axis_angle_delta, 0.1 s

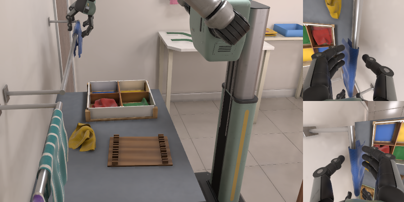R 674 -260 440, 38 1 -93, -93 0 -38, 44, tips 0 -32 145, 23 30 146, 0 30 146, -23 29 146. L 674 -70 437, 38 1 -92, 92 -1 38, 45, tips 0 32 145, 23 -30 147, 0 -30 147, -23 -30 147. Base. Camera 578 1407 800, -15 -88 -44, -99 15 3

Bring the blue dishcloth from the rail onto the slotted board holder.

right position: 0.2 0.0 -0.5; gripper: 4.4; thumb: 0.0 0.0 0.0; index: 0.0 0.0 0.0; middle: 0.0 0.0 0.0; ring: 0.0 0.0 0.0
left position: 0.2 -0.1 -0.5; rotation: -0.32 0.95 -0.04 0.4; gripper: 4.4; thumb: 0.0 -0.1 0.0; index: 0.0 0.0 0.0; middle: 0.0 0.1 0.0; ring: 0.0 0.0 0.0
base: 0.0 0.0 0.0
